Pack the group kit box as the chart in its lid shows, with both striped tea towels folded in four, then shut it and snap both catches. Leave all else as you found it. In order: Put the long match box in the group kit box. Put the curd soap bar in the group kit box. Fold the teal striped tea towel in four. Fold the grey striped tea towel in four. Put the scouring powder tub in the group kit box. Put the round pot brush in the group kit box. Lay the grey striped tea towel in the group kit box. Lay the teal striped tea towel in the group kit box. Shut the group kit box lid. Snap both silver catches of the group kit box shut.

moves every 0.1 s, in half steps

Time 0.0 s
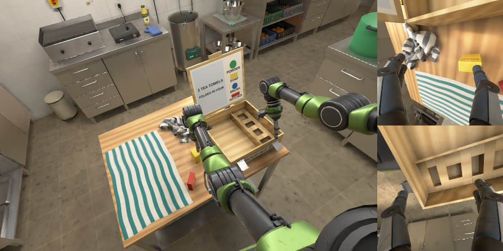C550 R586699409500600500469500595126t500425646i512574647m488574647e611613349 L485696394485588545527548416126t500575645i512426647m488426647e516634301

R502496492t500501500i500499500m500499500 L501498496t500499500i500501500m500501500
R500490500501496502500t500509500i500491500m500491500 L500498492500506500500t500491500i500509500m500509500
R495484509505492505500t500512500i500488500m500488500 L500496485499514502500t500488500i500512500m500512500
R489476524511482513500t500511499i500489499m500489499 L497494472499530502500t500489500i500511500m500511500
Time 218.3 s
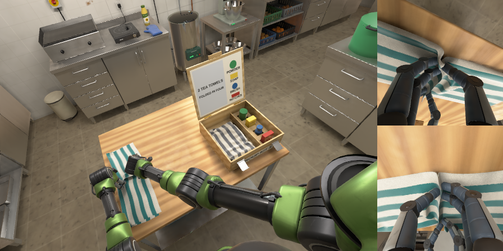C550 R408730361491600502545506411000t500492645i512510646m488508647e491643304 L383730348515599508430505571001t500511644i512489645m488496647e433668258

R508488500499500498500 L499488498
R510474501497500497500 L499472498498500501500
R512456501497500497500 L501454498
R515436500497500497500 L501434496499500502500
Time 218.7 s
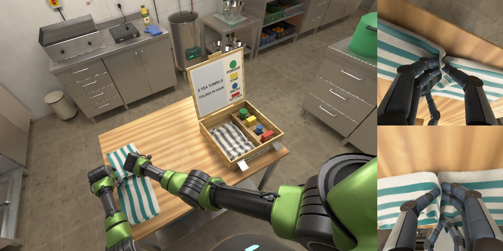C550 R408725361493600500545503411000t500492645i512510646m488508647e493646303 L383726348515599507430505571001t500511644i512490644m488496647e433668258

R517422499 L502420494501500502500
R516406496500500500500 L502404492503500503500
R516398494504500501500 L501394490505500505500
R515388492508500502500 L501382488509500507500
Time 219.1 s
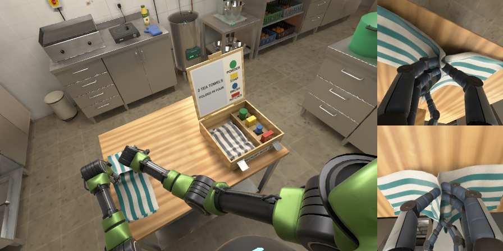C550 R410709360492600501545504411000t500492645i512510646m488508647e497652301 L383710347513599510430502571001t500511644i512490644m488495647e434669257

R515380490510500503500 L504376487510500507500
R515374490511500505500 L504372485512500508500
R515372490513500506500 L505370483512500508500
R517374490513502506500 L507372483512500508500
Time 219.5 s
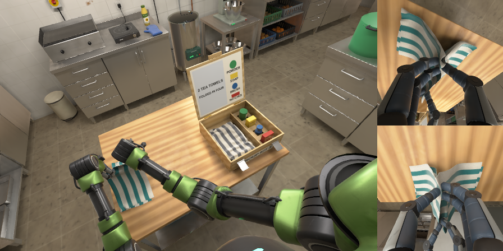C550 R411688358488599508545512412000t500492645i512510646m488508647e499655298 L384689346509598518430494571001t500511644i512491644m488495647e434669256

R521376491513502504500 L510374486512500508500
R534384499511502505500 L522382496510500507500
R549394512511504505500 L538394506510502507500
R572412526507506506500 L562410522508504508500
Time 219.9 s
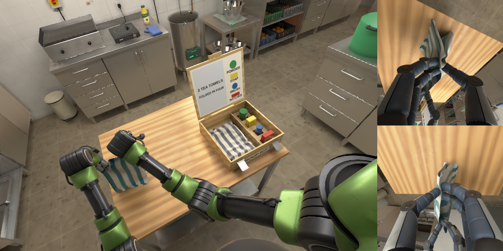C550 R415669358484598514543520412000t500492645i512510646m488508647e500656297 L389670346506597525431486571001t500511644i512491644m488495647e434668258

R593428540505508505500 L584426534506508510500
R610442552502510507500 L604438546503508511500
R621448557502510507500 L613446550503510511500
R626450560500510506500 L616450553503510511500
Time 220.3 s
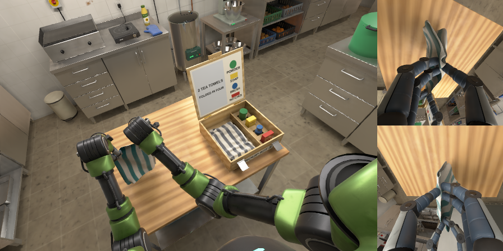C550 R432659367480597517538523410000t500492645i512510646m488508647e506660301 L406660354501596527436480575001t500511644i512491644m488495647e439666264

R626450560500510506500 L618452554502510509500
R626452560500512506500 L618452554502510509500
R625452558500512506500 L618452554504510509500
R625452560502512509500 L618452554503510511500
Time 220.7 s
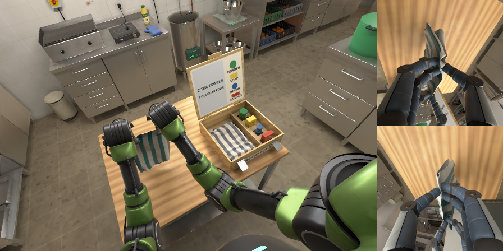C550 R452651377477596518531525408000t500492645i512509646m488508647e514662306 L426652364498596528442476578000t500511644i512490644m488496647e448662272

R625452558502510509500 L618452554503508511500
R627452558500510506500 L618452554503510511500
R625452558500510506500 L618452554504510509500
R625450560500512506500 L618452554504510509500
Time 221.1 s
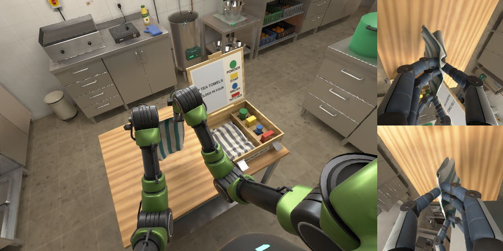C550 R472644387473594519525526407000t500492645i512509646m488509647e522662314 L446644374494595530449471581000t500511644i512490645m488496647e458657279

R621452559502512507500 L614452553504510509500
R612454552500510506500 L605456548504508509500t500487494
R600460544500508506500 L593462540502508509500
R576468534501508504500 L569470530502506507500
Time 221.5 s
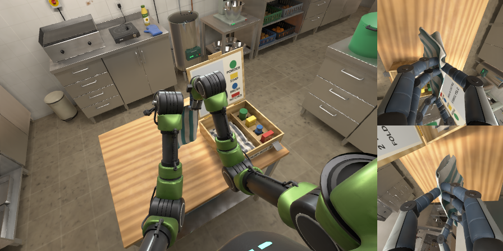C550 R490637397470593521518527405000t500492645i512509646m488509647e530660322 L464637383490594532455468583000t500511644i512490645m488496647e468649286

R554476523 L547478519
R530486512 L523486508
hold
hold
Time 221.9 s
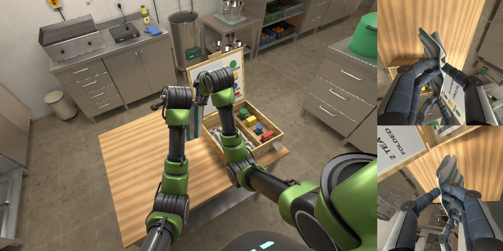C550 R495635399470593522516527405000t500492645i512509646m488509647e533658324 L469635386490594533456466583000t500511644i512490645m488496647e472646288

hold
hold
R505496497
B500499500
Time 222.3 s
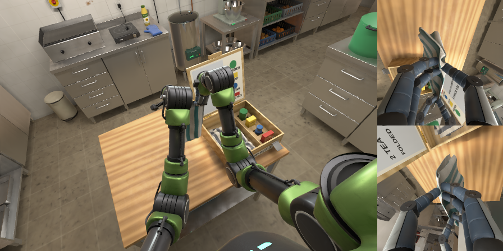C550 R495635399470593522516527405000t500492645i512509646m488509647e533658325 L469635386490594533456466583000t500511644i512490645m488496647e472646288

B500493500
B500483500
B501472500
B501462500
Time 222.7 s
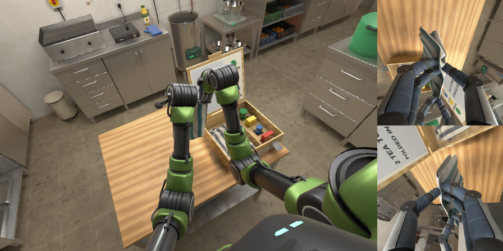C550 R501634402471593522517528405000t500492645i512509646m488509647e539658328 L475635389490594533456466583000t500511644i512490645m488496647e478646291

B501453501
B501446501
L501498496499500502500 B501443501
B501442500
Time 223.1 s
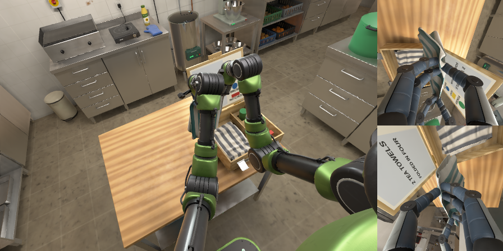C550 R522635414470593522517527405000t500492645i512509646m488509647e558658338 L496635401490594533456466583000t500511644i512490645m488496647e496646302

B501443500
B501446500
B501452501
B501460501
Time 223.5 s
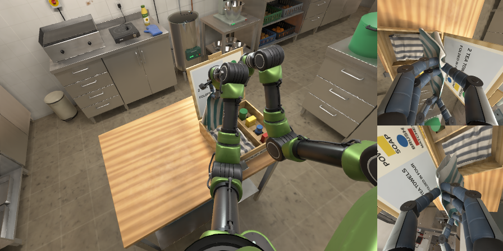C550 R541635425470593522517527405000t500492645i512509646m488509647e577658349 L515635412489594533456466583000t500511644i512490645m488496647e516646313

B501470500
B500481500
L488498490 B500492500
hold
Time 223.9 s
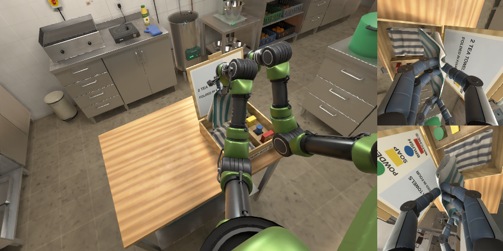C550 R547635428470593522517527405000t500492645i512509646m488509647e585658354 L521635415489594533456466583000t500511644i512490645m488496647e524646317

hold
hold
hold
hold
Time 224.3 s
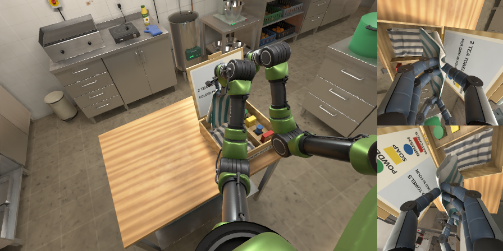C550 R546635428470593522517528405000t500493645i512509646m488509647e585658354 L520635414490594533456466583000t500511644i512490645m488496647e524646317

hold
hold
hold
hold
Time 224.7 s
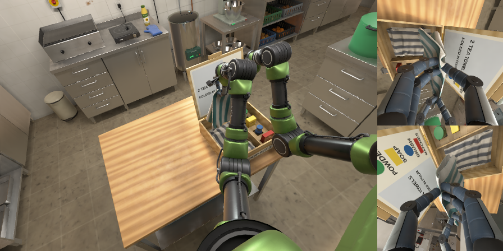C550 R547635428470593522517528405000t500493645i512509646m488509647e585658354 L520635415490594533456466583000t500511644i512490645m488496647e524646317

hold
hold
hold
R499498496500500500500 L499498496500500500500
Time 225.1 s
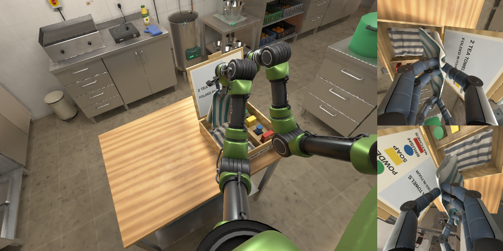C550 R547635428470593522517528405000t500493645i512509646m488509647e585658354 L521635415490594533456466583000t500511644i512490645m488496647e524646317

hold
L497498495
hold
hold
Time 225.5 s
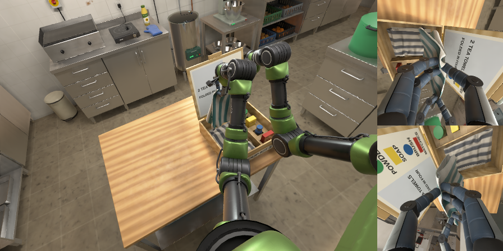C550 R546635428470593521517527405000t500493645i512509646m488509647e585658354 L520635415490594533456466583000t500511644i512490645m488496647e524646317

hold
hold
hold
hold
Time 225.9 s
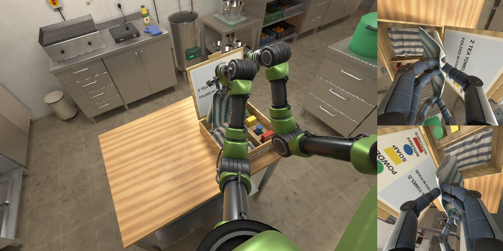C550 R546635428470593521517527405000t500493645i512509646m488509647e585658354 L521635415490594533456466583000t500511644i512490645m488496647e524646317

hold
hold
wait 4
R501506498 L497506497
R502516501 L499516498
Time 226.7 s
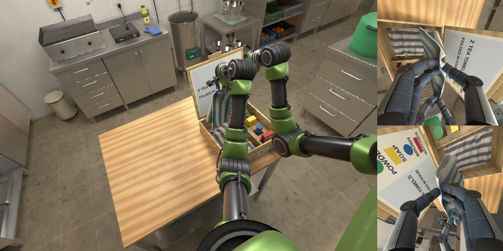C550 R546635428470593522517527405000t500493645i512509646m488509647e585659354 L521636415490594533456466583000t500511644i512490645m488496647e524646317

R501534502 L498534499
R502550507 L498548501
R502564509 L496562505
R500574515 L493570509
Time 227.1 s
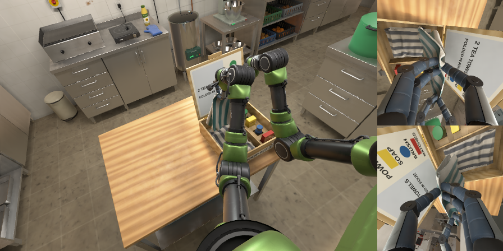C550 R546643429470593521517527405000t500493645i512509646m488509647e587662350 L521643416490594533456466583000t500511644i512490645m488496647e523649315

R494570521 L489568516502498501500
R490564528 L483562524
R483548539502502501500 L475548537
R476536547 L471538546
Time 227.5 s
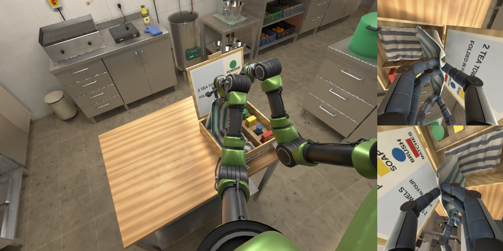C550 R545654434470593521517527405000t500493645i512509646m488509647e589665346 L519654420490594533456466583000t500511644i512490645m488496647e522651313

R473528553 L468530549500500500500
R473526551 L468528549
R477532544500500500500 L472532540498500499500
R485536533498500499500 L477536529499500498500
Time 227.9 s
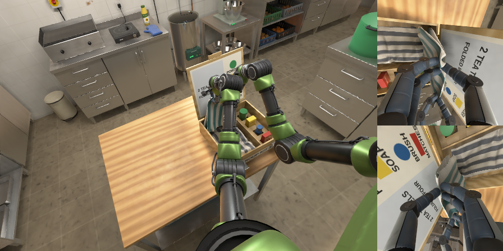C550 R540660443470593521517527405000t500493645i512509646m488509647e587663349 L514660429490594532456467583000t500511644i512490645m488496647e520647317

R494544515497500497500 L486544513497500497500
R502550499497500497500 L495550496495500496500
R509556482495500496500 L503556480
R516558471495502496500 L511558468494500498500
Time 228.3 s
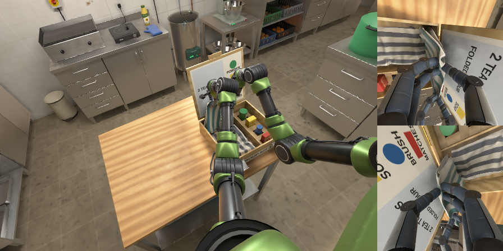C550 R539668444471594518517524404000t500493645i512509646m488509647e587664348 L513668430492595530455470584000t500511644i512490645m488496647e519647317

R521558462495502496500 L516560459494500498500
R525558455495500496500 L519558453493500496500
R528558452495500496500 L520560450493498496500
R529556450493500496500 L521558446493498496500
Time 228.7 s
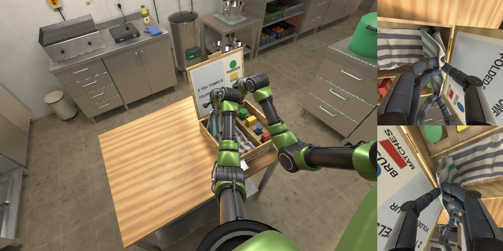C550 R543679437473595515518520404000t500493645i512509646m488509647e591669341 L517679424494596526454474585000t500511644i512490645m488496647e520654311

R529556448493500494500 L524558444493500496500
R530554446493500494500 L524556442491500495500
R530556444493500494500 L525556441491500495500
R531554442491502495500 L525556441490500497500
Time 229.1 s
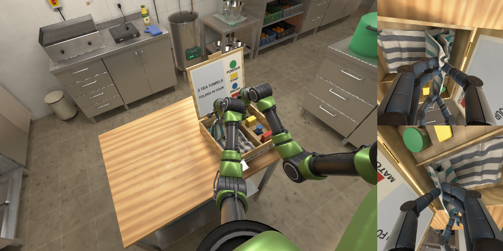C550 R548688429475596511518516403000t500493645i512509646m488509647e594674332 L522688415496597522454479586000t500511644i512490645m488496647e521660304

R533554443491502495500 L525556441490500497500
R532554445491502495500 L527554441491500495500
R532552447493500496500 L526554443493500496500
R529548448493500496500 L524550444493500496500
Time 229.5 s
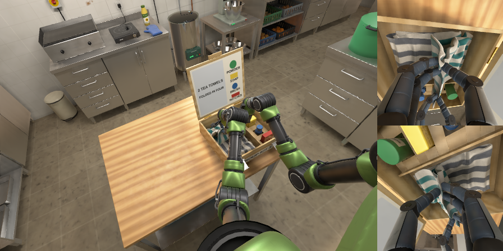C550 R553698419478597506518510402000t500493645i512509646m488509647e598678324 L527698405499598517453484587000t500511644i512490645m488496647e521665297

R529544450493502496500 L521546448492500498500
R526542451493504496500 L521544448492500498500
R526540453495504496500 L520542450494498498500
R525538455495504496500 L520540452495498496500
